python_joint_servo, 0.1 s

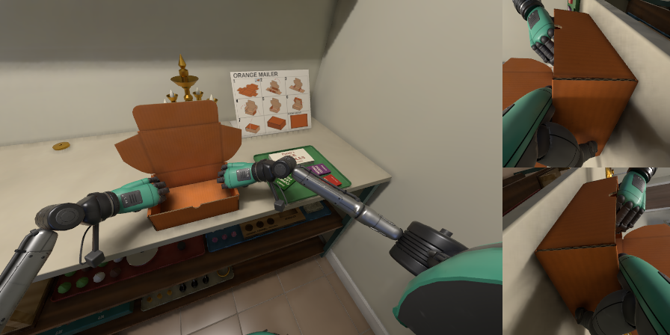R joints 34 45 -35 105 72 -43 -75, 562 -117 846, 66 10 -75, -1 99 13, 5, tips 14 36 123, 21 55 124, 4 57 124, -13 59 122, -28 60 110. L joints 23 30 -19 106 62 -53 -84, 564 112 850, 71 -10 -70, 1 99 -13, 5, tips 13 -36 124, 20 -55 125, 4 -56 125, -12 -58 121, -28 -60 110. Torso joints 228. Base. Head -19 33. Camera 147 -29 1287, 70 -28 -66, -33 -94 5
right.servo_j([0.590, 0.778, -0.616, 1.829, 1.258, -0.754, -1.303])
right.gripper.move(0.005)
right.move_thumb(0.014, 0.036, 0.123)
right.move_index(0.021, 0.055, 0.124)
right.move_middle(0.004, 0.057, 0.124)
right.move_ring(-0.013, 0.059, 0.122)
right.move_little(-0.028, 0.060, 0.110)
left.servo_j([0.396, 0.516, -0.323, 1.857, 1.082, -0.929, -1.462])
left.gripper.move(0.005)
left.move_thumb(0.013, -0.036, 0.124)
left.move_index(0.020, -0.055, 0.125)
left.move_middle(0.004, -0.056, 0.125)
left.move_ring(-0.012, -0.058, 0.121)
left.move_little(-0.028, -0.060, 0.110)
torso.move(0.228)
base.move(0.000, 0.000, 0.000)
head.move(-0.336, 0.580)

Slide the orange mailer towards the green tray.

right.servo_j([0.586, 0.778, -0.614, 1.828, 1.265, -0.747, -1.311])
right.gripper.move(0.007)
right.move_thumb(0.014, 0.035, 0.123)
right.move_index(0.021, 0.057, 0.124)
right.move_middle(0.004, 0.059, 0.125)
right.move_ring(-0.013, 0.060, 0.122)
right.move_little(-0.028, 0.062, 0.110)
left.servo_j([0.393, 0.515, -0.320, 1.855, 1.092, -0.922, -1.473])
left.gripper.move(0.007)
left.move_thumb(0.013, -0.034, 0.124)
left.move_index(0.020, -0.056, 0.125)
left.move_middle(0.004, -0.058, 0.125)
left.move_ring(-0.012, -0.060, 0.121)
left.move_little(-0.028, -0.061, 0.110)
head.move(-0.337, 0.580)
